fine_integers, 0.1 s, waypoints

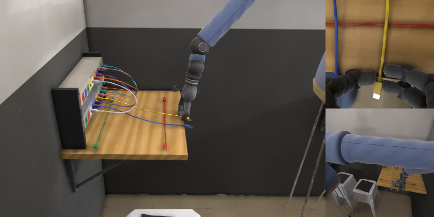R 495 -636 851, 20 14 -97, 2 -99 -14, 10, tips 0 -17 158, 15 15 159, -15 15 160. Base. Camera 593 594 1557, 0 -88 -47, -100 -1 1
49461,-63620,85117,-29877,-24,-2975,988,0,-1735,15845,1517,1544,15905,-1517,1461,16047,0,0,0

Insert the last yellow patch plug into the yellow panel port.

49466,-63635,84966,-29857,-19,-2957,1051,0,-1989,15848,1517,1013,16017,-1517,1561,16047,-22,0,-1
